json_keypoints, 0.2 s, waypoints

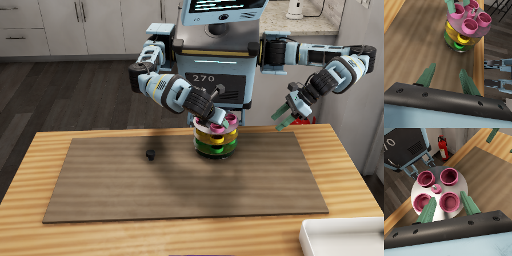R 485 34 165, -61 29 -74, 44 90 -1, 58. L 446 246 155, 11 -66 -74, -99 -17 1, 58. Base. Camera 1614 87 920, -82 -10 -57, -12 99 -1
{"right": {"points": [558.2, -0.6, 253.8, 468.1, -1.0, 165.4, 502.4, 69.2, 164.6]}, "left": {"points": [432.8, 324.9, 244.4, 407.2, 239.0, 155.5, 484.4, 252.4, 154.9]}, "base": [0.0, 0.0, 0.000]}

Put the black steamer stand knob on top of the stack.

{"right": {"points": [557.5, -9.7, 271.5, 471.8, -15.8, 179.1, 503.7, 55.6, 177.8]}, "left": {"points": [432.5, 324.9, 244.3, 406.9, 239.0, 155.4, 484.0, 252.3, 154.8]}, "base": [-0.1, -0.2, 0.000]}
